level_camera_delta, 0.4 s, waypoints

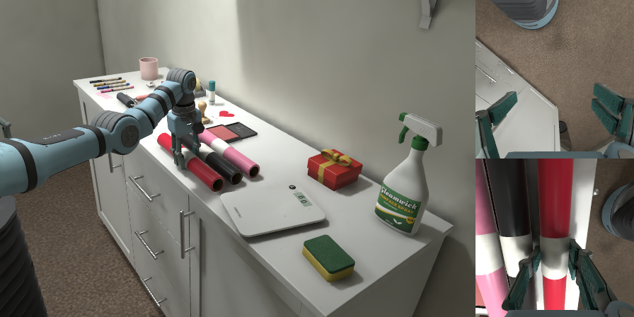R -116 545 954, 5 100 4, -80 7 -60, 43. L -741 563 1058, 0 100 0, -99 0 15, 120. Camera 570, 2 49 87, 100 -5 0

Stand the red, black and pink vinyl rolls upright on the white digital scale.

R502477498501499500490 L500500501
